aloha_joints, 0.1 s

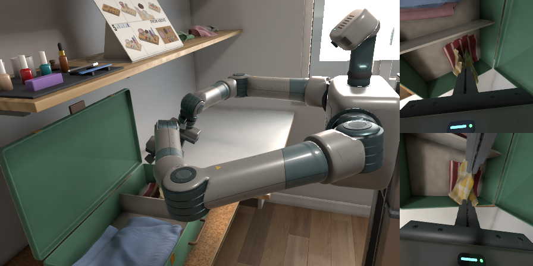R joints 90 20 -89 96 -113 85 -13, 704 -35 166, 39 0 -92, 92 -1 39, 2. L joints 83 36 -83 101 76 -61 -30, 705 66 165, 35 -43 -83, 92 -1 39, 3. Torso joints 685. Base. Camera 206 1002 738, 31 -87 -38, -95 -31 -7
[1.453, 0.627, -1.445, 1.758, 1.333, -1.073, -0.518, 0.02, 1.570, 0.349, -1.553, 1.678, -1.969, 1.490, -0.221, 0.02, 0.685, 0.000, 0.000, 0.000]

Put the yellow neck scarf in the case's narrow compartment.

[1.442, 0.639, -1.449, 1.772, 1.378, -1.104, -0.506, 0.00, 1.556, 0.344, -1.552, 1.682, -1.917, 1.519, -0.213, 0.00, 0.685, 0.000, 0.000, 0.000]
